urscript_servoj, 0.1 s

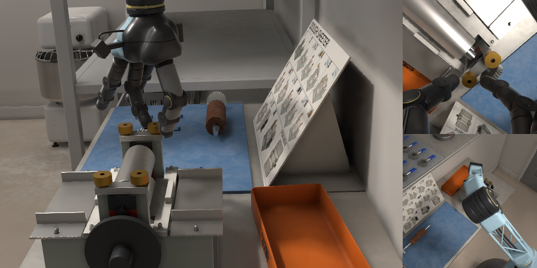R joints -21 46 -53 103 46 55 172, 697 -184 193, 1 1 -100, -72 70 0, 33, tips 0 -29 176, 30 120 161, 0 27 178, -30 119 162. Torso joints 540. Camera 892 -1083 503, -12 93 -35, 99 11 -4
servoj([-0.3682, 0.8026, -0.9304, 1.7922, 0.7960, 0.9647, 3.0042])
rq_move(200)
set_thumb([0.000, -0.029, 0.176])
set_index([0.030, 0.120, 0.161])
set_middle([0.000, 0.027, 0.178])
set_ring([-0.030, 0.119, 0.162])
set_torso([0.540])

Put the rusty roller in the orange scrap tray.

rq_move(201)
set_thumb([0.000, -0.030, 0.176])
set_index([0.030, 0.125, 0.157])
set_ring([-0.030, 0.123, 0.159])
